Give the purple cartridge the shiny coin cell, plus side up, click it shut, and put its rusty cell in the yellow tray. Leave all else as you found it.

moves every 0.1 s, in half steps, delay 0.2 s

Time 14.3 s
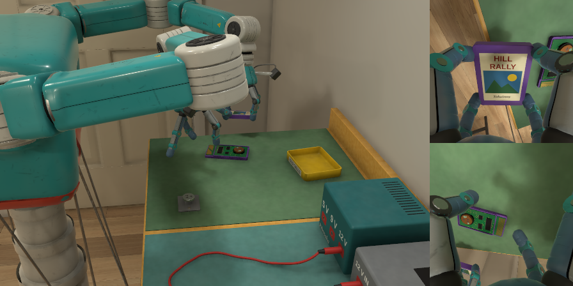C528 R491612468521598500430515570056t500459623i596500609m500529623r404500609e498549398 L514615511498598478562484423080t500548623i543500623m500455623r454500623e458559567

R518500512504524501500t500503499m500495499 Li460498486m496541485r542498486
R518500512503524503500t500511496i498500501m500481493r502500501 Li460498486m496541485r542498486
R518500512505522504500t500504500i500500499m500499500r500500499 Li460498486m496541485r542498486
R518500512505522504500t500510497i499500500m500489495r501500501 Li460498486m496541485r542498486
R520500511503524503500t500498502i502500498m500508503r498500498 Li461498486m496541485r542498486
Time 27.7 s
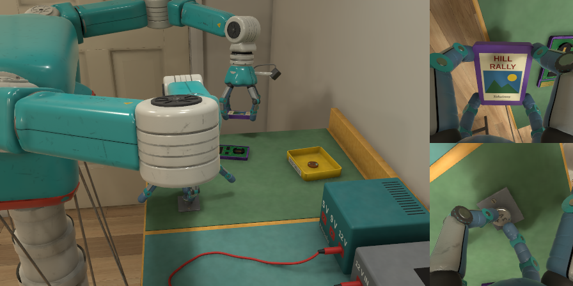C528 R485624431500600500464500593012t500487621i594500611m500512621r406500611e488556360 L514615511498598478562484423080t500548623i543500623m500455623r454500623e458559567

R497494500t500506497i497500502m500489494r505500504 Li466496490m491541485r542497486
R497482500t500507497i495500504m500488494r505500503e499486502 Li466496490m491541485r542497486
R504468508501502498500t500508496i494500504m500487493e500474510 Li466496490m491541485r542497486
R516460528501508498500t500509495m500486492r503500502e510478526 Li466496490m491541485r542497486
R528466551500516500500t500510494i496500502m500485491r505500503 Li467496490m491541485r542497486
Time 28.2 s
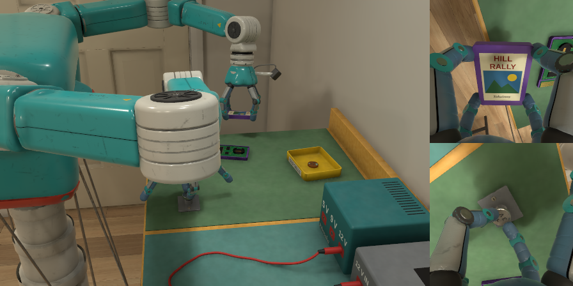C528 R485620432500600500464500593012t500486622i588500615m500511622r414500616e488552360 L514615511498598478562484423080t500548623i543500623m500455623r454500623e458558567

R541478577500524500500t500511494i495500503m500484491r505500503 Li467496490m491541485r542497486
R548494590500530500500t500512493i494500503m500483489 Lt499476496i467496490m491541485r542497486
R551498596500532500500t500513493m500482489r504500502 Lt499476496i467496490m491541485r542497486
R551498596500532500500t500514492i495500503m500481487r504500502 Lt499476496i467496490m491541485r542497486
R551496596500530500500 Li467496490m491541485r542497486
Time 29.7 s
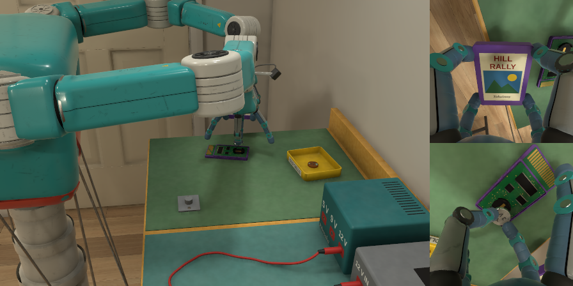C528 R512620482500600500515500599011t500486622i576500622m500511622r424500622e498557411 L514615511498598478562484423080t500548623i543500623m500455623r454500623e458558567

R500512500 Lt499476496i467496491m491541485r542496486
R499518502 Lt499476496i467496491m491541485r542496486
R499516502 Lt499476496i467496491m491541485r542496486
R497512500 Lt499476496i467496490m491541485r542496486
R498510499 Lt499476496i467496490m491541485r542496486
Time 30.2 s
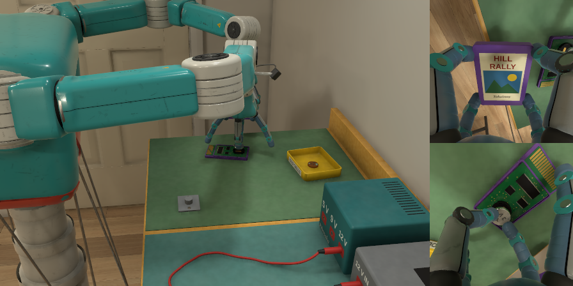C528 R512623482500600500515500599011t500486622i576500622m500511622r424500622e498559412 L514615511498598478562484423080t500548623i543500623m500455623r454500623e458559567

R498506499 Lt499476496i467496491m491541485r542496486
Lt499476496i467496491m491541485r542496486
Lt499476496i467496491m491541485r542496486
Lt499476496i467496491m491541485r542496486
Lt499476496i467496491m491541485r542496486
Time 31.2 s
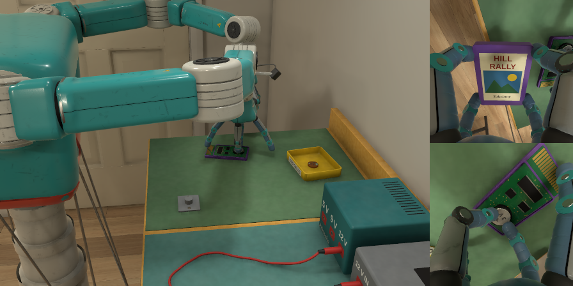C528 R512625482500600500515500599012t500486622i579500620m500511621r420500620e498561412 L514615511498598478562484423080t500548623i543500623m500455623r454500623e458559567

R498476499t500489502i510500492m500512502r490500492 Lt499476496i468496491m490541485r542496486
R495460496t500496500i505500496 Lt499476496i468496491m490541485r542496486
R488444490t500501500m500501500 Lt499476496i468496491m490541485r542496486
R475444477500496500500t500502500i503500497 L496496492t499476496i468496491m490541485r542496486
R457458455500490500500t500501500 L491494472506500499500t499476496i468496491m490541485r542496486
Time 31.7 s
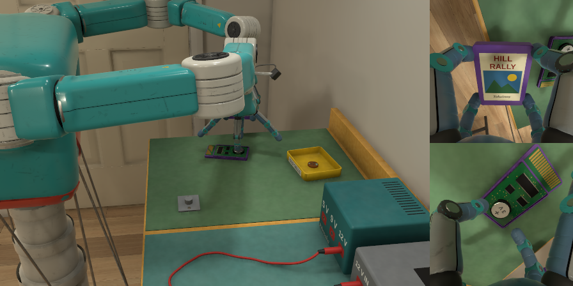C528 R511618481500600500515500599042t500472623i595500610m500527623r405500609e498557410 L514615511498598478562484423080t500548623i543500623m500455623r454500623e458559567

R440470438500486500500i501500499 L488492449511500499500t499476496i468496491m490541485r542496486
R433476430500484500500 L484488425517500498500t499476496i468496491m490541485r542496486
R432476432500484500500e493476432 L481486412520500498500t499476496i468496491m490541485r542496486
R432478432499486502500e489474437 L481488412520500498500t499476496i468496491m490541485r542496486
R435478434499486502500 L482490421517500498500t499476496i468496491m490541485r542496486
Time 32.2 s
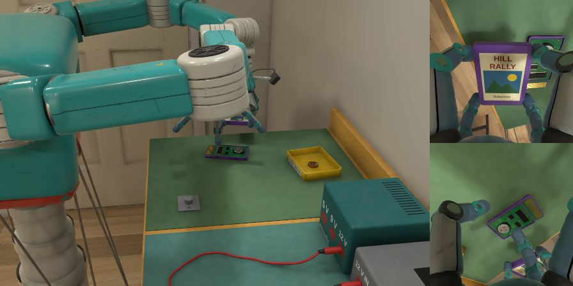C528 R498610467500600501504499600041t500473623i597500608m500527623r404500608e498552396 L512614498499599488561491422080t500548623i543500623m500455623r454500623e461556558

R438480440499486502500 L487492443511500499500t499476496i468496491m490541485r542496486
R448480450500488500500 L492492465507500498500t499476496i468496491m490541485r542496486
R461486463500492500500 L494496485t499476496i468496491m490541485r542496486
R476490475499496502500 Lt499476496i468496491m490541485r542496486
L499496502500500500500t499476496i468496491m490541485r542496486
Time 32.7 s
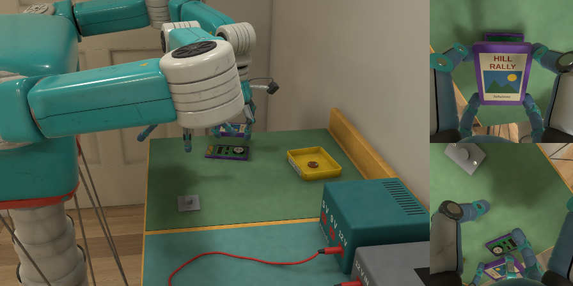C528 R482605450501600501491499600041t500473623i596500608m500527623r404500608e494546379 L509612482500600500562500421080t500548623i543500623m500455623r454500623e465552540

Lt499476496i468496491m490541485r542496486
Lt499476496i468496491m490541485r542496486
R497498500 L498498499t499476496i468496491m490541485r542496486
L497506497t499476496i468496491m490541485r542496486
L494524498500502500500t499476496i468496491m490541485r542496486
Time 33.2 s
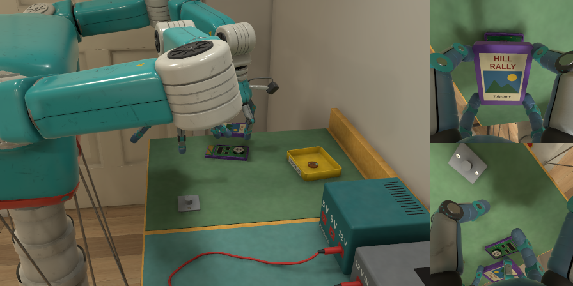C528 R481604449500600500490500600041t500473623i596500608m500527623r404500608e494546378 L509612483500600500562500421080t500548623i543500623m500455623r454500623e465552540

L491538498t499476496i468496491m490541485r542496486
L490544500500502500500t499476496i469496491m490541485r542496486
L493538499t499476496i469496491m490541485r542496486
L496528499t499476496i469496491m490541485r542496486
L498520499t499476496i469496491m490541485r542496486
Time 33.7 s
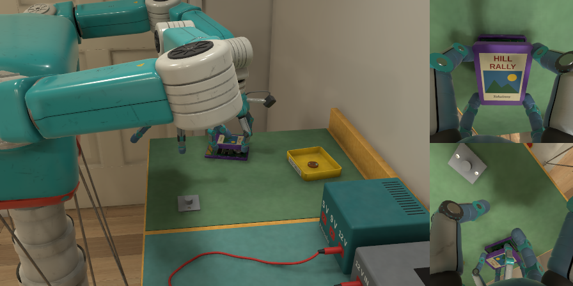C528 R481604449500600500490500600041t500473623i596500608m500527623r404500608e494546378 L507622482499600500560500420080t500548623i544500623m500455623r454500623e465558540

L498518499t499476496i469496491m490541485r542496486
L497518500t499476496i469496491m490541485r542496486
L497520500t499476496i469496491m490541485r542496486
L497526500t499476496i469496491m490541485r542496486
Lt500473495i459500485
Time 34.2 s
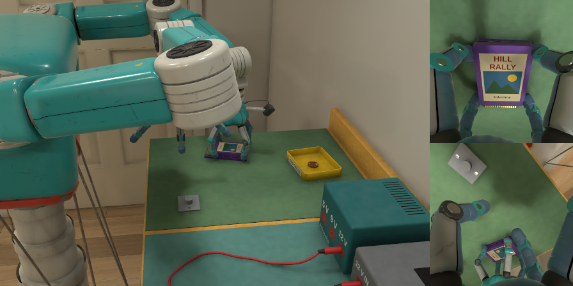C528 R480604449500600500490500600041t500473623i596500608m500527623r404500608e494546378 L507626482500600499560499420080t500548623i543500623m500455623r454500623e465560540

L497520500
L497508500
L497498500
L497488500
L497482500
hold
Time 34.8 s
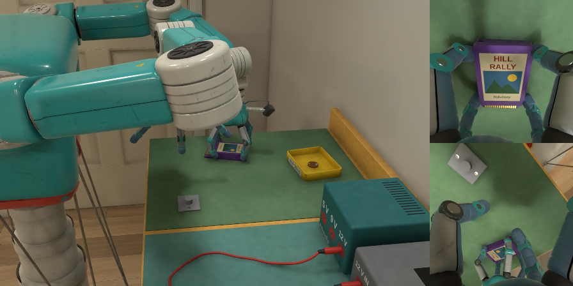C528 R481605449500600500490500600041t500473623i596500608m500527623r404500608e494546378 L507626482500600500560500420080t500548623i543500623m500455623r454500623e465559540

L500492500
hold
hold
L497500500t500476496i463500487m500538488r539500488
L497502500t500483498i472500492m500529493r530500493
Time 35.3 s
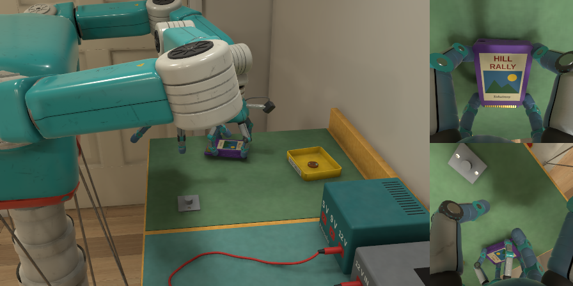C528 R481604449500600500490500600041t500473623i596500608m500527623r404500608e494546378 L507624482500600500560500420080t500548623i543500623m500455623r454500623e465558540

L498502499t500488499i477500495m500523496r524500496
L498500499t500491500i482500497m500519497r520500497
Lt500493500i485500498m500516498r517500498
Lt500494500i487500498m500513498r515500498
Lt500495500i489500499m500512499r513500499
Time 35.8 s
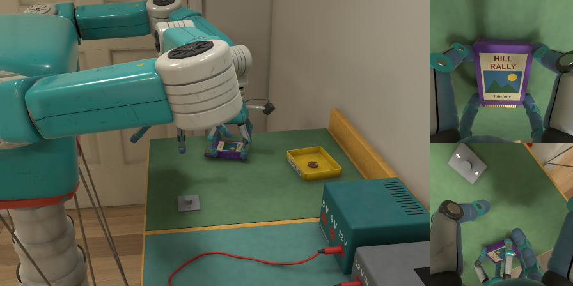C528 R481604449500600500490500600041t500473623i596500608m500527623r404500608e494546378 L507624482500600500560500420082t500550623i544500623m500455623r453500623e465559540

Lt500496500i490500499m500511499r512500499
L497498500t500497500i493500499m500508499r509500499
L497502500t500499500i497500500m500503500r503500500
L500506500t500501500i501500500m500499500r499500500
Lt500502500i502500500m500498500r498500500
L498500499t500503500i503500500m500497500r497500500
Lt500504500i504500500m500496500r496500500
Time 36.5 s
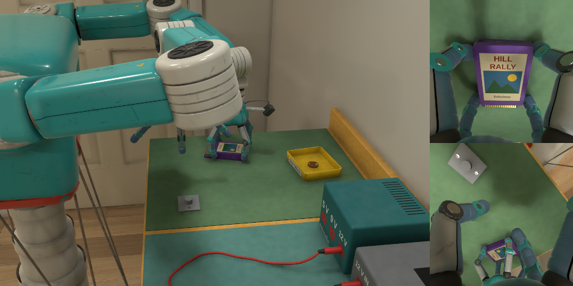C528 R481604449500600500490500600041t500473623i596500608m500527623r404500608e494546378 L507625482500600500560500420085t500551623i546500623m500453623r451500623e465559540

L497496500t500513500i516500500m500486500r488500500
L497480500t500515500i521500499m500479499r484500500
L500462500t500511500i516500500m500485500
L501446498t500504500r493500500
L504436498i502500500m500499500
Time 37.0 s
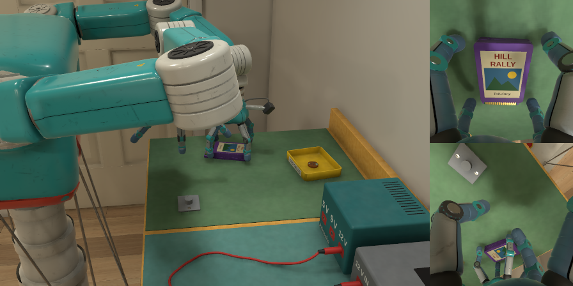C528 R481604449500600500490500600041t500473623i596500608m500527623r404500608e494546378 L507623482500600500560500420116t500566623i562500623m500436623r438500623e465559540

L506428499
L508424499m500501500
L507440498
L503460497
L501478498
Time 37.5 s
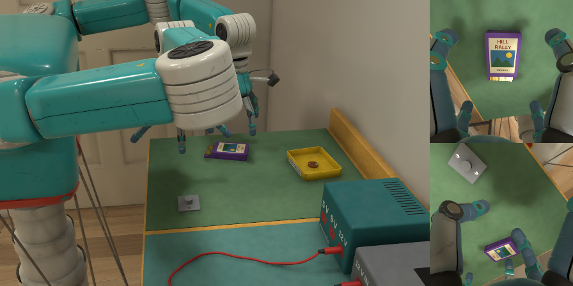C528 R481604449500600500490500600041t500473623i596500608m500527623r404500608e494546378 L509604482500600500561500420120t500567623i567500623m500433623r433500623e464549539

hold
hold
hold
hold
hold
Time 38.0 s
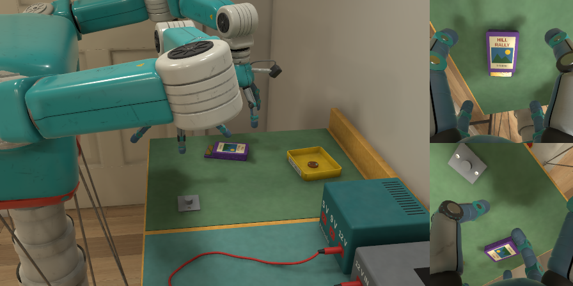C528 R481604449500600500490500600041t500473623i596500608m500527623r404500608e494546378 L510602482500600500560500420120t500567623i567500623m500434623r433500623e464547538

hold
hold
hold
hold
hold
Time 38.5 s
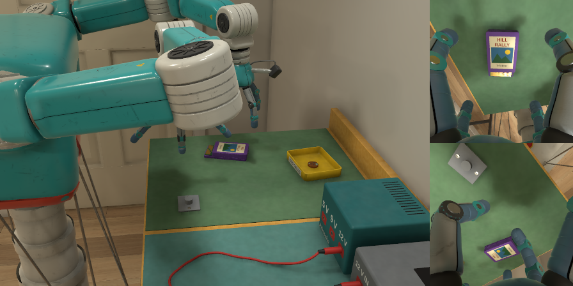C528 R481604449500600500490500600041t500473623i596500608m500527623r404500608e494546378 L510602482500600500560500420120t500567623i567500623m500434623r433500623e464547538

done
